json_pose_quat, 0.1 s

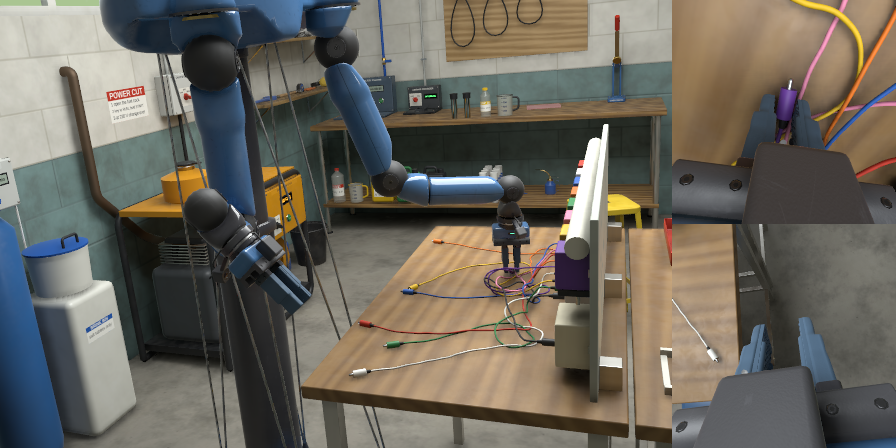R 392 -388 252, 65 20 -73, 30 -95 0, 28. L 415 471 24, -3 5 -100, 87 49 0, 19. Base. Camera 1128 -1192 681, -60 76 -27, 80 59 -10
{"right": {"position": [0.392, -0.388, 0.252], "rotation": [0.055, -0.920, -0.140, -0.362], "gripper": 0.028}, "left": {"position": [0.415, 0.471, 0.024], "rotation": [0.028, -0.504, -0.863, -0.015], "gripper": 0.019}, "base": [0.000, 0.000, 0.000]}

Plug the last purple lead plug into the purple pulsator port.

{"right": {"position": [0.392, -0.387, 0.252]}, "left": {"position": [0.415, 0.471, 0.020]}}
